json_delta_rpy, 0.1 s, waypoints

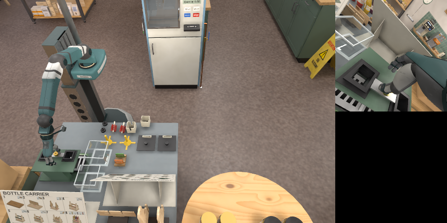R 104 -749 943, 0 1 -100, 4 -100 -1, 52, tips 20 13 124, 23 81 126, 6 80 125. Base. Camera 874 -1287 2067, -11 64 -76, 99 12 -5

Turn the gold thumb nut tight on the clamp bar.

{"arm": {"position": {"x": -8.0, "y": -17.0, "z": -0.8}, "rotation": {"roll": -0.2, "pitch": 0.9, "yaw": -1.0}, "grip": 0.52, "thumb": {"thumb_x": -2.7, "thumb_y": 2.4, "thumb_z": 0.0}, "index": {"index_x": 0.8, "index_y": 0.8, "index_z": -0.1}, "middle": {"middle_x": -0.1, "middle_y": 1.5, "middle_z": -0.1}}, "base": {"forward": -0.1, "left": 0.0, "turn_left": 0.0}}
